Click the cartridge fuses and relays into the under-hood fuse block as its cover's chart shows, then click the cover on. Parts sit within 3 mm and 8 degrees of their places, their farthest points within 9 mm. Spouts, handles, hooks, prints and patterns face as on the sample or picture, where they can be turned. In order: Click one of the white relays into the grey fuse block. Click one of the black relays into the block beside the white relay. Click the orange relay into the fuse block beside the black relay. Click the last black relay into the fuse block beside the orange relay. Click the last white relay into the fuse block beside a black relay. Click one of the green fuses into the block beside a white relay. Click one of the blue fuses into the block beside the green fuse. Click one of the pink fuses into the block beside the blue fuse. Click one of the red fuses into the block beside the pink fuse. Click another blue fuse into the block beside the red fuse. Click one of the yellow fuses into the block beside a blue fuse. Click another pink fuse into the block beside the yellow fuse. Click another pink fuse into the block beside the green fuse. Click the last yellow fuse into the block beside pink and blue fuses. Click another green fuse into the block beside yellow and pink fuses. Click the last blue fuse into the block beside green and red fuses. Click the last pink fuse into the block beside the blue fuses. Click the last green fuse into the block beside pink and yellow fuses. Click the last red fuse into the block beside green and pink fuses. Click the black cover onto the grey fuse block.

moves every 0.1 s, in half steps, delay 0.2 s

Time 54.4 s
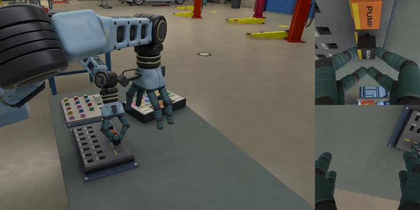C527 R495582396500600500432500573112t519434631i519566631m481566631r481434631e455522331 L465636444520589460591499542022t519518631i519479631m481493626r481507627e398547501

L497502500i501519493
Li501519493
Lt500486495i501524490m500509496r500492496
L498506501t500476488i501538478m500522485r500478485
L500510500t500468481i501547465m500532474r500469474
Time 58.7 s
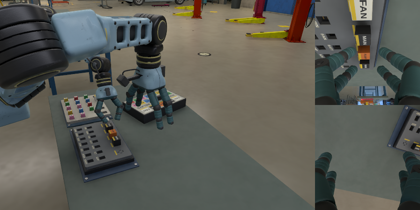C527 R496582396500600500432500573112t519434631i519566631m481566631r481434631e455522331 L453630474520589460591499542036t518526631i519474631m481474631r481525631e378543523

L444504637
L444504637e425514534
L442504636e434512527
L444502635
L444502635
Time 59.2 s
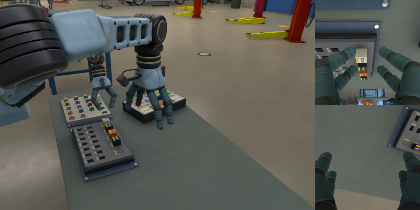C527 R495582396500600500432500573112t519434631i519566631m481566631r481434631e455523331 L442630501520589459591499542036t518526631i519474631m481474631r481525631e361546531

L444502635
L445504633
L448508627
L453512614501498502500
L459518599
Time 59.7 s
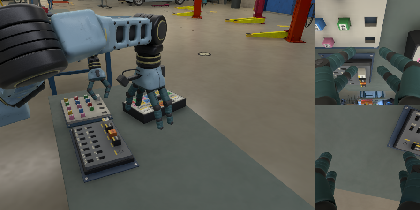C527 R495582396500600500432500573112t519434631i519566631m481566631r481434631e455522331 L431631529520589459591499542036t518526631i519474631m481474631r481525631e351550534

L467522583
L473524565
L479522545
hold
L493506511
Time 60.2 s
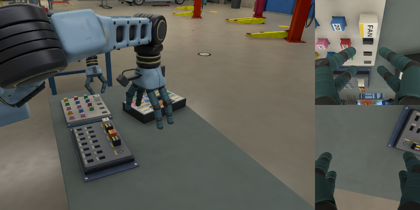C527 R495582396500600500432500573112t519434631i519566631m481566631r481434631e455522331 L424634546520589459590500543036t518526631i519474631m481474631r481525631e351555535

hold
L497500500500500500500
hold
L499500498
L499508498
L499516498
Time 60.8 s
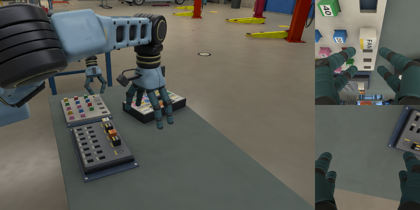C527 R495582396500600500432500573112t519434631i519566631m481566631r481434631e455522331 L422636549519589460590500543036t518526631i519474631m481474631r481525631e352556535

L497522500
L498522501
L498520501
L499516498
L499512498
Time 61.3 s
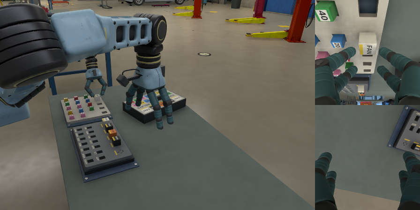C527 R495582396500600500432500573112t519434631i519566631m481566631r481434631e455522331 L422640549519589459590500543036t518526631i519474631m481474631r481525631e353559534

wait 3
L497498500
hold
Lt500495500i500504500m500505500r500495500
hold
Li500504500r500495500
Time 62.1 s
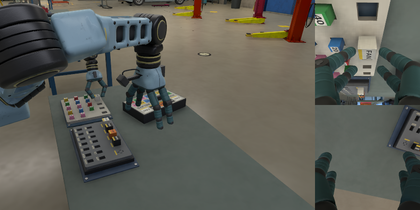C527 R495582396500600500432500573112t519434631i519566631m481566631r481434631e455522331 L422642549519589460590500543036t518526631i519474631m481474631r481525631e353559534

Lt500496500i500504500m500505500r500495500
Lt500496500i500504500m500504500
Li500504500
Lt500498499i500504499m500503499r500496499
Lt500494497i500511496m500509496r500490496
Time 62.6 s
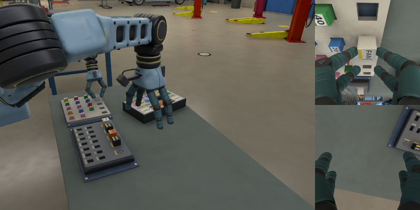C527 R495582396500600500432500573112t519434631i519566631m481566631r481434631e455522331 L422642549519589460590500543025t518519631i519478631m481482631r481518631e353559534

Lt500489496i500518494m500515494r500484494
Lm500514494r500486494
L499488498t500489497i500518494r500490496
L499470498
L499442496m500505498
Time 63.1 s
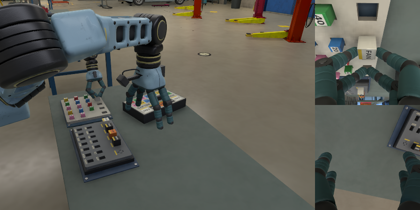C527 R495582396500600500432500573112t519434631i519566631m481566631r481434631e455522331 L422641549519589460590500543023t518518630i519480631m481493626r481506627e353559534

L501418489t500489496e481452502
L511410466e484444503
L523418433
L535440403
L543464384
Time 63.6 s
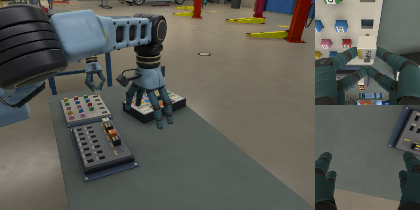C527 R495582396500600500432500573112t519434631i519566631m481566631r481434631e455523331 L424627545520590460590499543022t518518630i519480631m481493626r481506627e349550535

L547482373
L549492369
L549496369
L549498369e547480485
L547498367e559480481
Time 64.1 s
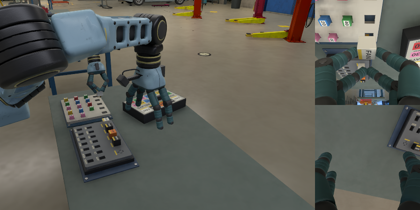C527 R495582396500600500432500573112t519434631i519566631m481566631r481434631e455523331 L434623521519590460590500543022t518518630i519479631m481493626r481506627e353545534

L547500367e565480476
L549500369
L549500369
L550500368
L549498366
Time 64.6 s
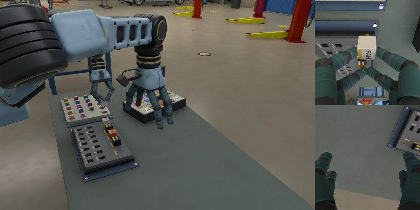C527 R495582396500600500432500573112t519434631i519566631m481566631r481434631e455522331 L445623494519590460590500543022t518518630i519479631m481493626r481506627e366541529

L549498366
L547498367
L549498369
L549500369
L549500369
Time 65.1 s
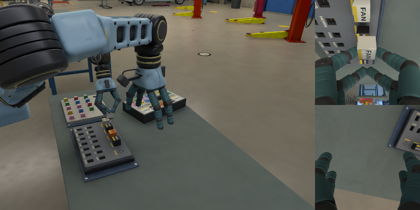C527 R496582396500600500432500573112t519434631i519566631m481566631r481434631e455522331 L455623470519590460590500543022t518518630i519479631m481493626r481506627e379539521

L549500369
L548504374
L543510384
L536522402
L528538426
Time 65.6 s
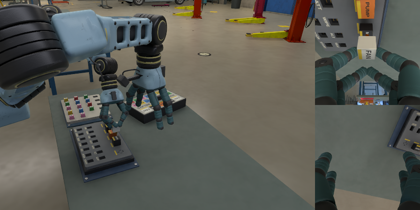C527 R496582396500600500432500573112t519434631i519566631m481566631r481434631e455522331 L465624445519590460590500543022t518518630i519479631m481493626r481506627e395540505

L518546452500500497500i500519493
L508548475e515544477
L501538489
hold
L497510500
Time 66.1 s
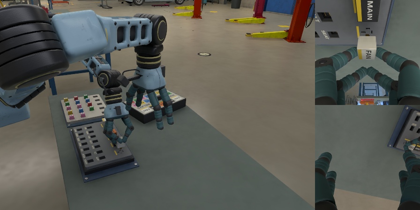C527 R496582396500600500432500573112t519434631i519566631m481566631r481434631e455522331 L470631432519590460590500543022t518518630i519480631m481493626r481506627e402547493

hold
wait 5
L497498503
hold
hold
hold
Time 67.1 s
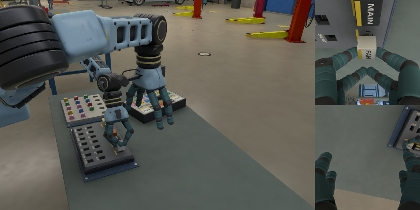C527 R496582396500600500432500573112t519434631i519566631m481566631r481434631e455523331 L470634432520589460590499543022t518518630i519480631m481493626r481506627e403549493

L498500501500500503500
L500502500501502504500
L500506500
L499510498e503518495
L497510500501500502500e501524502
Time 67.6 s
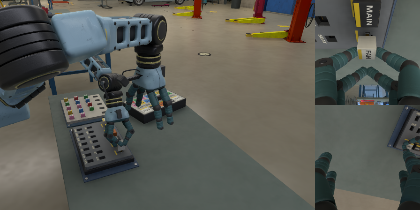C527 R496582396500600500432500573112t519434631i519566631m481566631r481434631e455523331 L470634432518590460591501542022t518518630i519480631m481493626r481506627e403550493

L497508500
hold
L496504501
hold
hold
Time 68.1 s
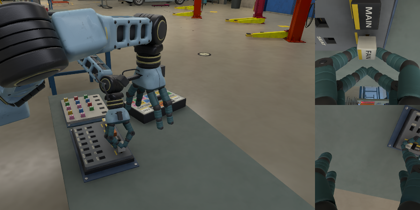C527 R495582396500600500432500573112t519434631i519566631m481566631r481434631e455522331 L470636432517590461591501542022t518518630i519480631m481493626r481506627e403553493

L498506501t501486495i500524489m500510495r500490495
L500510500t501476489i500538478m500524485r500477485
L500516500t500468482i500547465m500533474r500468473
L502522499i500547465r500468473
L502526499t500467481i500547464m500532473r500467472
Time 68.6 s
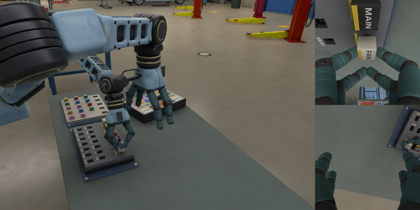C527 R495582396500600500432500573112t519434631i519566631m481566631r481434631e455522331 L470636432517590461591501542021t519518630i519480630m481495626r481505626e403554493

L502530499e501530494
L500530500t501467481i500547465e498536501
L500520500
L500510500
L498498501
